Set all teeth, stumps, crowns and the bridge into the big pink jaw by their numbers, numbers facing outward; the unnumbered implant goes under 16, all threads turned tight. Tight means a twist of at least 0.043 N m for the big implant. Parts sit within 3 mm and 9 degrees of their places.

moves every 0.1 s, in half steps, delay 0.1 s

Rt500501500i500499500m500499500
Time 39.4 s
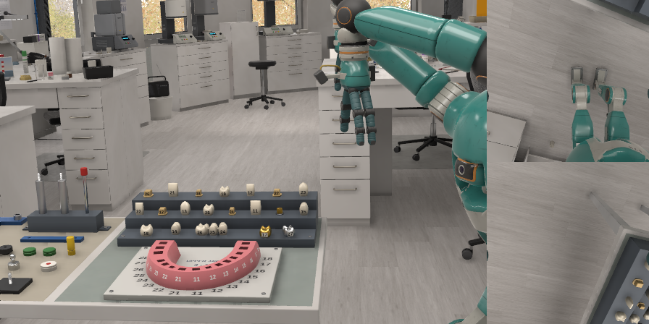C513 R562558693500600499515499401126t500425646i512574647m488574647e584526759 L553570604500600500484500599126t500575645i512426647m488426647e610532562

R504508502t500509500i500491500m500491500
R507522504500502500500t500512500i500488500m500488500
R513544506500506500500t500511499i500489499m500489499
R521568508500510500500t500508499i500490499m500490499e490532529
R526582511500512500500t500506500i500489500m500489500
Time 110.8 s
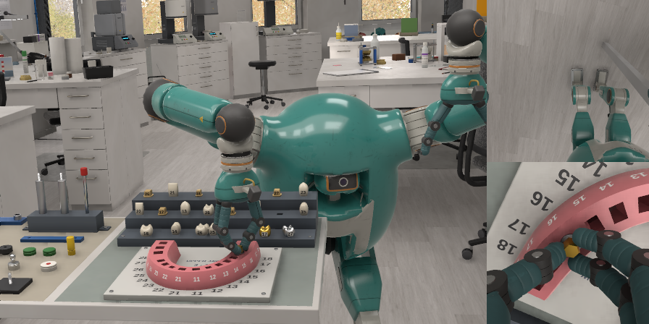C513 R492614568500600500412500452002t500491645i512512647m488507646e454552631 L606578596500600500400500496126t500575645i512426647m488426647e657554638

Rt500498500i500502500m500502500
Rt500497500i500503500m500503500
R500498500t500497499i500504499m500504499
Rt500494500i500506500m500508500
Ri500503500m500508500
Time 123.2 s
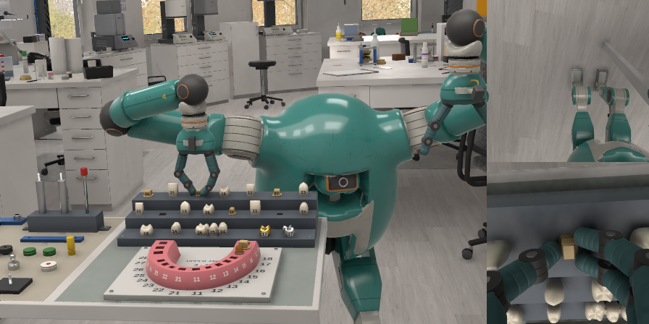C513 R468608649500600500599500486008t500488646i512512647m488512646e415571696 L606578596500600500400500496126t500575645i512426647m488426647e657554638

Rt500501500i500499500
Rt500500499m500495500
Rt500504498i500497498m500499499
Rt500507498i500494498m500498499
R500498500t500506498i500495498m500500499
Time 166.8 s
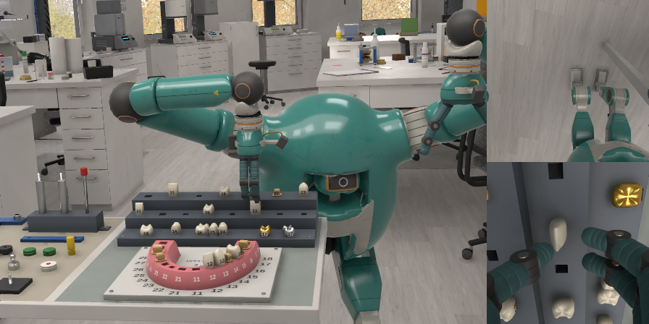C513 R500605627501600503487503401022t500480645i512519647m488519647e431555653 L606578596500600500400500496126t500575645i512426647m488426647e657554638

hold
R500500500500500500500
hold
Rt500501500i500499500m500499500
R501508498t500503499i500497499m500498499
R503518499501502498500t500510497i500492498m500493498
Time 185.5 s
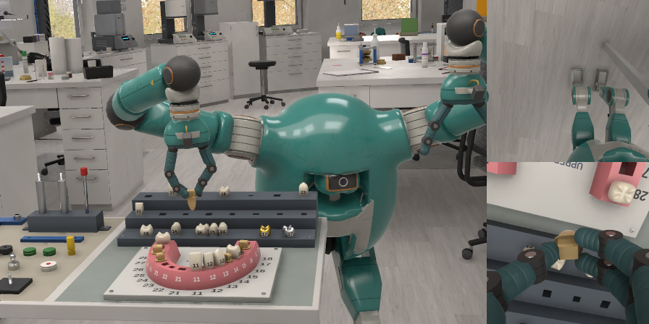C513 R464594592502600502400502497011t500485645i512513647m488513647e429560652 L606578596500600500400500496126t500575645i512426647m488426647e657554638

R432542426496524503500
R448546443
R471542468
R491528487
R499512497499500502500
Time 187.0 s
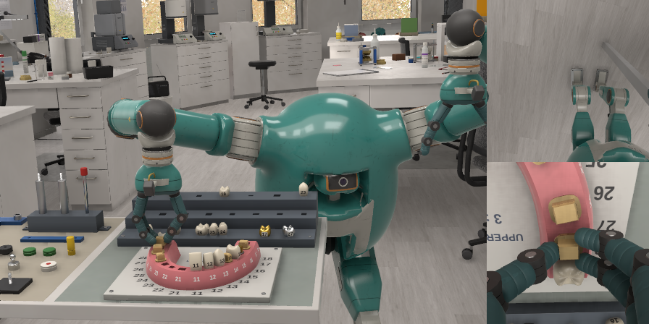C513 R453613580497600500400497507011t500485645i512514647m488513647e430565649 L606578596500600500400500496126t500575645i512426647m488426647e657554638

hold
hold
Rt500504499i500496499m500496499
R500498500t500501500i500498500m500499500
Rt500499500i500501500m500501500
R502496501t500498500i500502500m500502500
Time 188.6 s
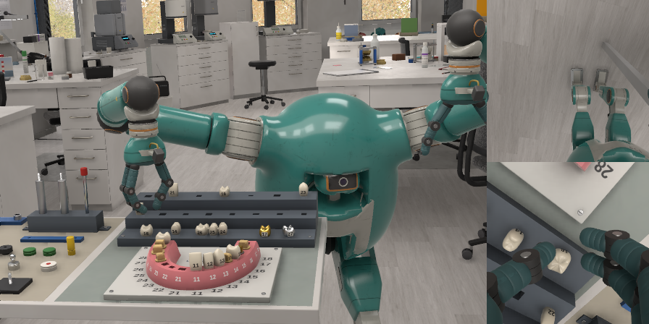C513 R443603611500600500426500433019t500481646i512518646m488517646e418566677 L606578596500600500400500496126t500575645i512426647m488426647e657554638

R475502577504410497500
R477504573504414497500e490520564
R475506577505436498500
R474510579503460499500e499516578
R478514561503482499500e505498570
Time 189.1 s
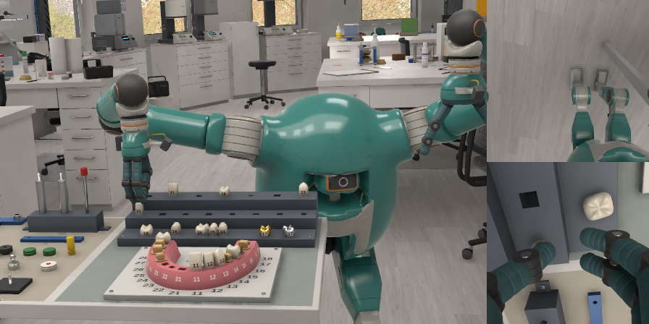C513 R436604632501600502484503401019t500481646i512518646m488517646e416570698 L606578595500600500400500496126t500575645i512426647m488426647e657554638

R487516538e508490547
R496510516e504494522
R498502504500500500500
hold
hold
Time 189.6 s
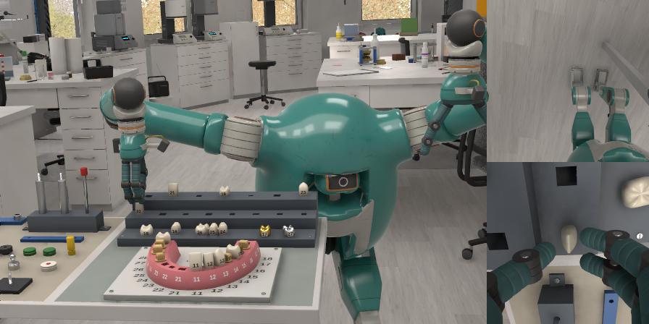C513 R434606638501600503486503401019t500481646i512518646m488517646e417569705 L606578596500600500400500496126t500575645i512426647m488426647e657554638

R498512499t500502499m500501500
R498524499t500506498i500497499m500498499
R498526499t500501499i500498500m500498500
R500522500498500499500t500505498i500497499m500497499
R500514500t500510497i500493498m500493498
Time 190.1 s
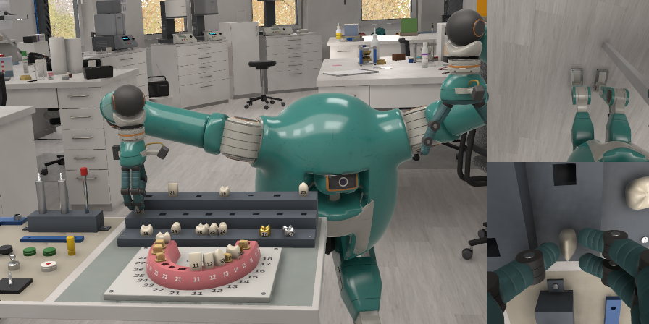C513 R434611637501600503486503401014t500485644i512516646m488516646e417569706 L606578596500600500400500496126t500575645i512426647m488426647e657554638

Rt500513495i500491497m500491497
Rt500495502i500502501m500502501
Rt500491503i500503502m500505503
Rt500491503i500504502m500506503
Ri500502501m500502501
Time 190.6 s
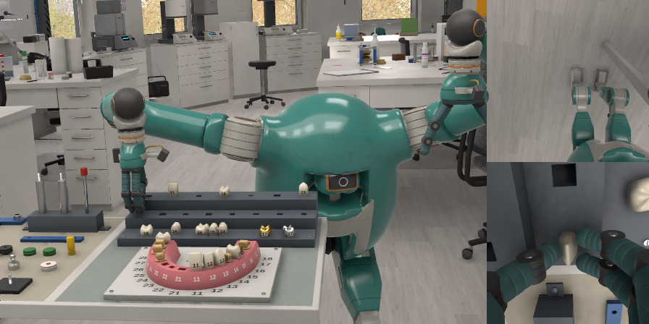C513 R434612637501600503486503401016t500483646i512516647m488516647e417569707 L606578596500600500400500496126t500575645i512426647m488426647e657554638

Rt500505500i500495500m500494500
hold
Rt500506500i500494500m500494500
Ri500494500m500494500
Rt500500499i500499499m500494499
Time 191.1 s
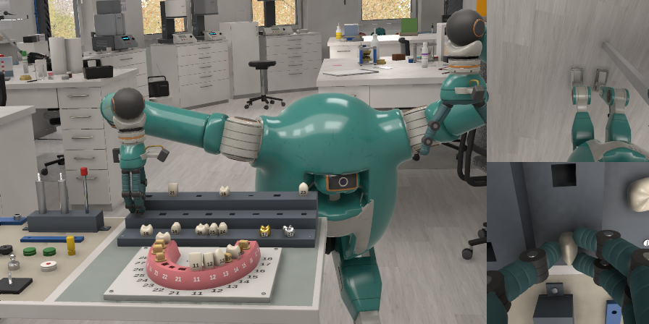C513 R434612637501600503486503401007t500486646i512511648m488510647e417569707 L606578596500600500400500496126t500575645i512426647m488426647e657554638

Rt500504499i500497499m500498499
Rt500508497i500495498m500497498
Rt500507498i500496499m500499499
R500492500m500498499
R500476500i500496498
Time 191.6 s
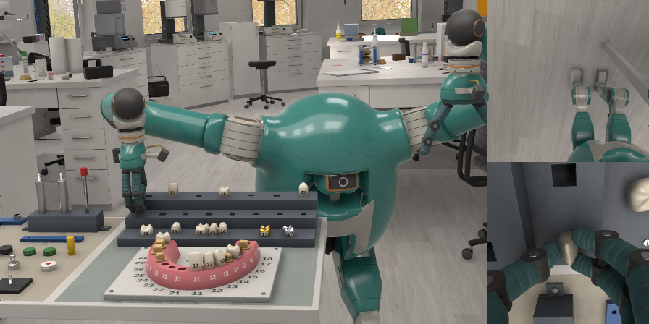C513 R434611637501600503486503401005t500488646i512511647m488509647e417569706 L606578596500600500400500496126t500575645i512426647m488426647e657554638

R502456496
R503438490
R510434467
R522436430
R533452398502510501500
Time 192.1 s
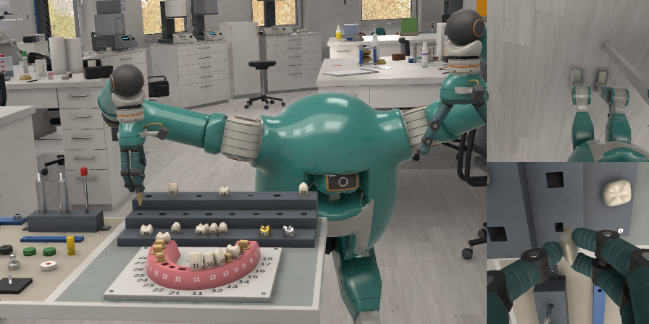C513 R437594627502600502485503401005t500488646i512511647m488509647e416566693 L606578596500600500400500496126t500575645i512426647m488426647e657554638

R540476381502524501500t500505498m500497499
R540494377500532500500i500495498m500496498
R541504375499536502500t500506497i500494498
R541512375499536502500e545498384
R540516372499534502500
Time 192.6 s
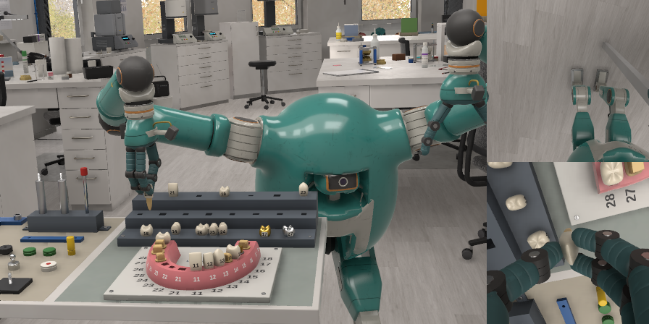C513 R447593596503600504458505409004t500488645i512511647m488508646e424564658 L606578596500600500400500496126t500575645i512426647m488426647e657554638

R539518374498536504500
R538522376499538502500
R536522384497532501500
R532520397496518503500
R525520410496506503500
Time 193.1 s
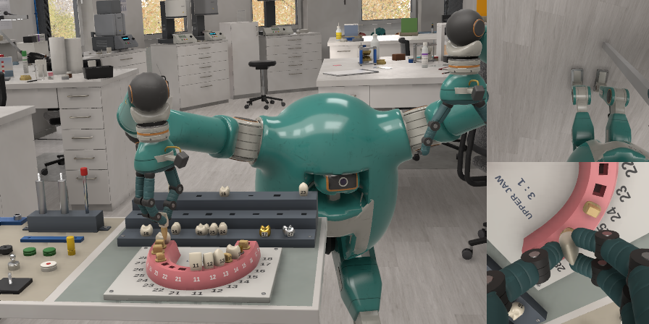C513 R458599563503600504435505425004t500488645i512511647m488508646e446566630 L606578595500600500400500496126t500575645i512426647m488426647e657554638

R519520431
R511518456
R502510479t500505498i500495498m500498499
Rt500504499
hold
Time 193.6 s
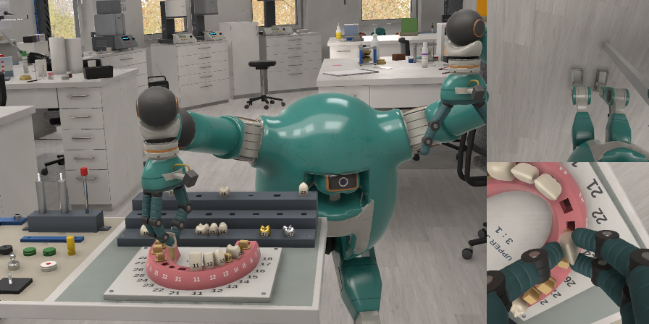C513 R461602553503600503434504425004t500488645i512511647m488509646e459567622 L606578596500600500400500496126t500575645i512426647m488426647e657554638

hold
R500502500496510503500
R500506500494520504500e476500512
R499514502492526503500
R501520503492528503500
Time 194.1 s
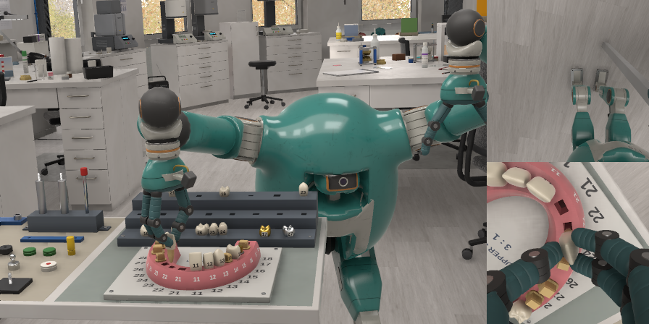C513 R461604553501600498425499434005t500488646i512511647m488508646e454567624 L606578596500600500400500496126t500575645i512426647m488426647e657553638

R502530501495518502500
R500534500
R500530500
R500520500
R500510500
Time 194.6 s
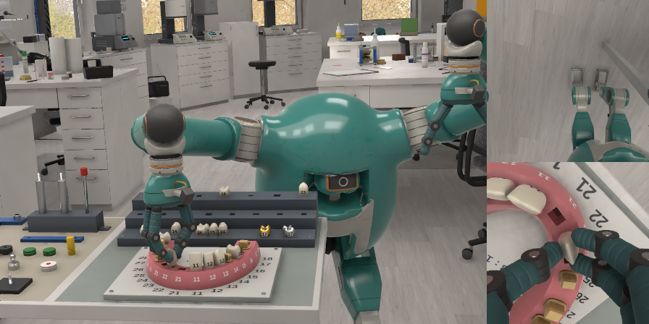C513 R461611553499600496420497440005t500488646i512511647m488508646e450571626 L606578596500600500400500496126t500575645i512426647m488426647e657553638

hold
hold
hold
Rt500502499i500498499m500499500
R500498500t500501500i500499500m500499500
R500496500t500498500i500502500m500502500
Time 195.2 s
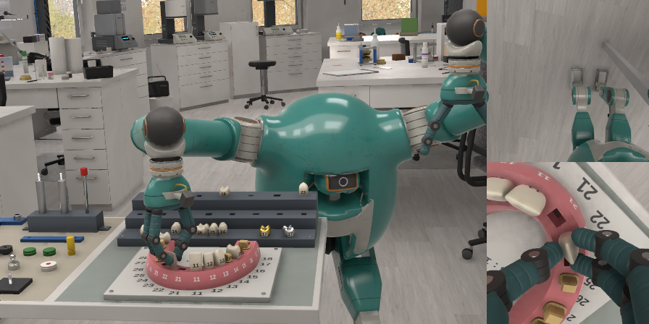C513 R461612553500600496420497440005t500488646i512511647m488509647e450571626 L606578596500600500400500496126t500575645i512426647m488426647e657553638

R500494500t500497500i500503500m500503500
R501484503t500496500i500504500m500504500
R508472511t500493500i500508500m500509500
R529460537t500493500m500509500e479474523
R551452564e464474536
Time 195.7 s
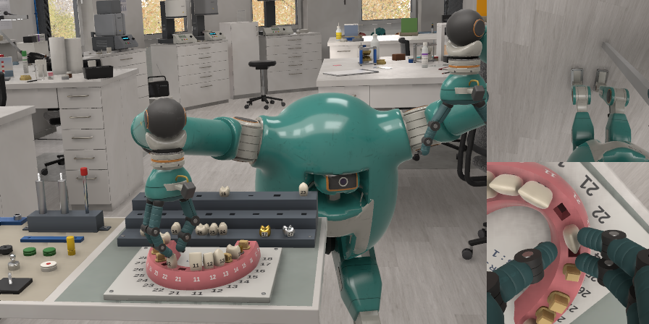C513 R464606556500600496420497440020t500480646i512518647m488517646e448568628 L606578595500600500400500496126t500575645i512426647m488426647e657554638

R563460583501494498500e459486537
R571474594501484498500e461488538
R574488598503472499500m500501500
R578492600504464500500
R578494600504462500500
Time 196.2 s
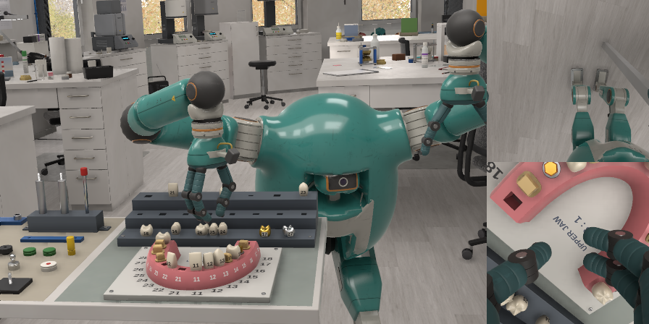C513 R483599582500600496433497426025t500478646i512520647m488520647e439565638 L606578596500600500400500496126t500575645i512426647m488426647e657554638

R577496601503462499500
R578500602504464497500
R579502600505466498500e508486497
R579502600504468500500
R578502600503470499500
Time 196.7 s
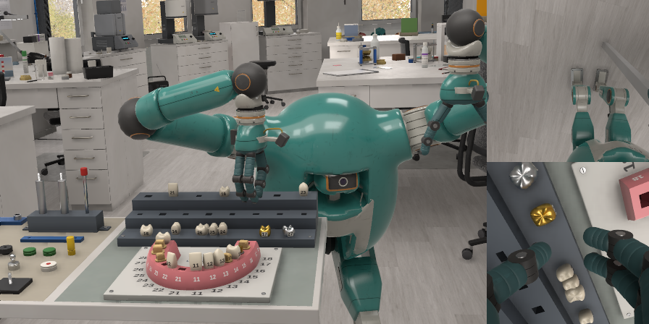C513 R504599609500600498461498408026t500478646i512520647m488521647e439562638 L606578596500600500400500496126t500575645i512426647m488426647e657553638

R578502600503472499500
R578500598503474499500
R576500594503476499500e555474467
R568502588503482499500e557470471
R550502565503488499500
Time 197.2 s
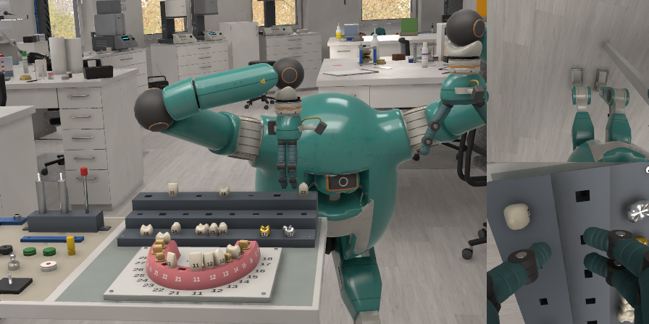C513 R524599635500600498482498402026t500478646i512520647m488521647e452556631 L606578596500600500400500496126t500575645i512426647m488426647e657553638

R531500540503492499500
R515500519
hold
hold
hold
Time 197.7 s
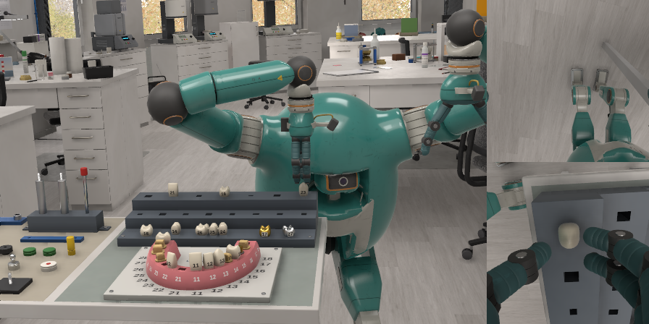C513 R528599641500600499486499401026t500478646i512520647m488521647e456554629 L606578596500600500400500496126t500575645i512426647m488426647e657553638

R501516498
R501530498502502501500
R501534498
R500530500
R500518500
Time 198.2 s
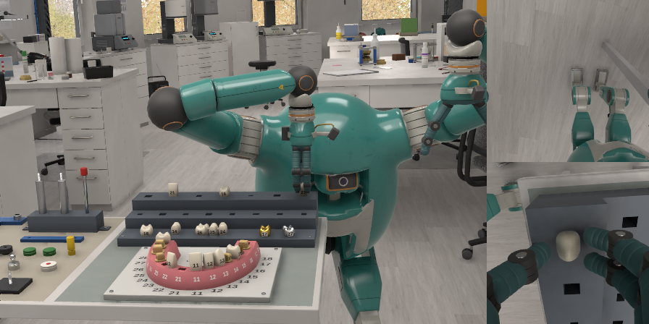C513 R529606640500600500485500401026t500478646i512520647m488521647e456557627 L606578596500600500400500496126t500575645i512426647m488426647e657553638

hold
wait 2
Rt500506499i500494499m500495500
hold
Rt500506500i500494500m500495500
Rt500505500i500495500m500495500
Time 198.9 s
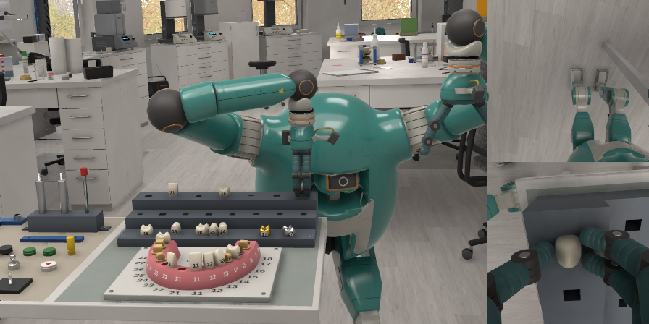C513 R529607640500600500485500401017t500482645i512516646m488517647e456557627 L606578596500600500400500496126t500575645i512426647m488426647e657553638

Rt500499500i500501500m500495500
Rt500502499i500498499m500499499
Rt500506498i500496499m500498499
Rt500507498
R500492500t500505498
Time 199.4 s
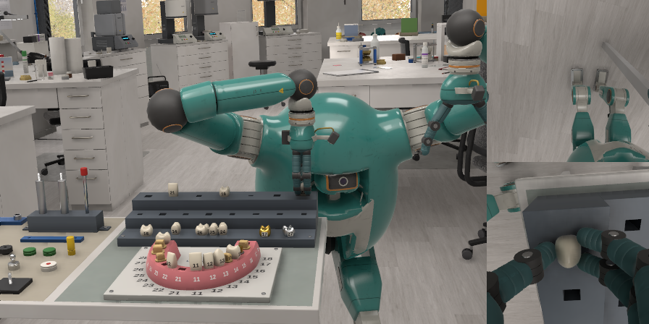C513 R529607640500600500485500401014t500484646i512515647m488515647e456557627 L606578596500600500400500496126t500575645i512426647m488426647e657553638

R500476500m500497499
R499460497
R496446494
R482440478i500495498
R458442450
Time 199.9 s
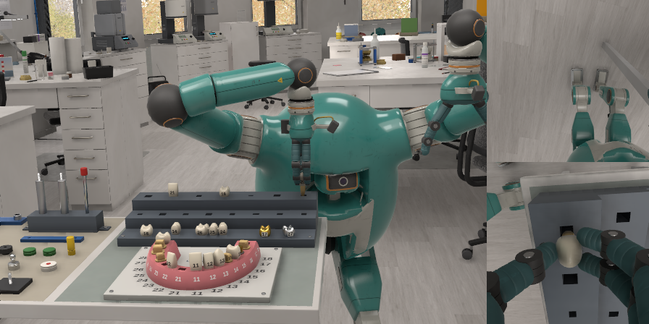C513 R528597639500600500485500401014t500484645i512515647m488515647e455554629 L606578596500600500400500496126t500575645i512426647m488426647e657553638

R437458426500506500500
R423480412500516500500t500505499
R422496407500526500500t500506498m500496498
R422508407499534502500
R419516403499538502500e468516524
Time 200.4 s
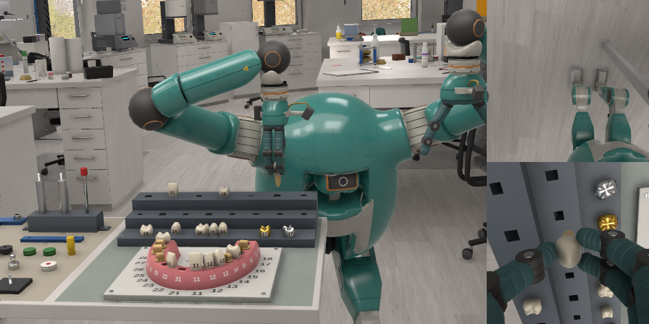C513 R509589617501600501471501404014t500484646i512515647m488514646e442559637 L606578596500600500400500496126t500575645i512426647m488426647e657553638

R419520403499538502500m500497499
R420522406497538501500
R420526406497536501500
R421526404499534502500
R422526405499532502500
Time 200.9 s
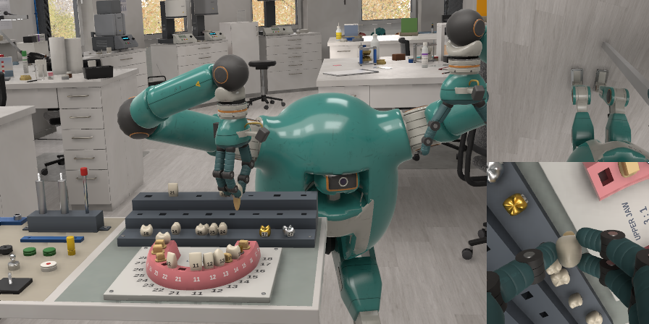C513 R487595591501600501439501420013t500484645i512515647m488515646e437564639 L606578596500600500400500496126t500575645i512426647m488426647e657553638

R422526405497530501500
R422526405497528501500
R424526406498526504500e531508469
R429524410498522504500e542504461
R443518426497514501500e543502463
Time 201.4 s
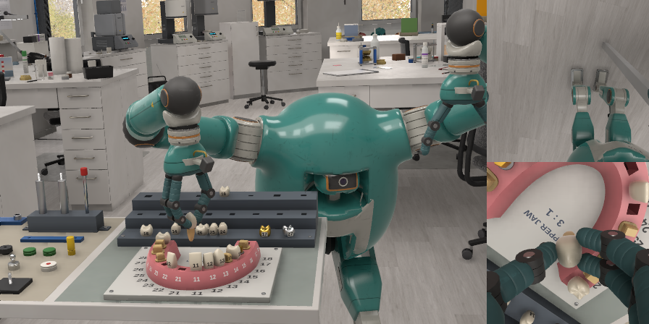C513 R465602566501600501421502439014t500484645i512515647m488515646e445567631 L606578596500600500400500496126t500575645i512426647m488426647e657553638

R461514449497508501500
R480506472496504503500
R495502488
R500500496499500502500
hold
